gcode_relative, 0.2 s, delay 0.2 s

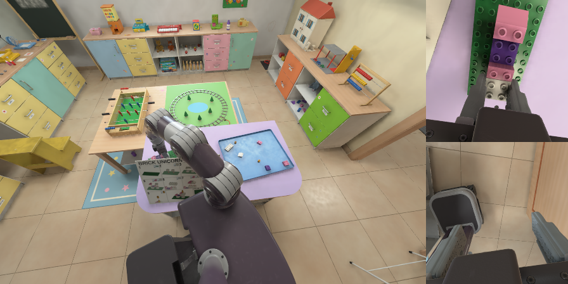R 321 -432 1032, 0 0 -100, 0 -100 0, 94. L -122 626 843, 0 0 -100, 1 100 0, 30. Base. Head 65 56. Camera -31 66 1676, 24 51 -83, 91 -42 0

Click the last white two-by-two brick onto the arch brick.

T2 G91 G1 X0.0 Y0.0 Z0.0 A0.0 B0.0 C0.0 S45.4
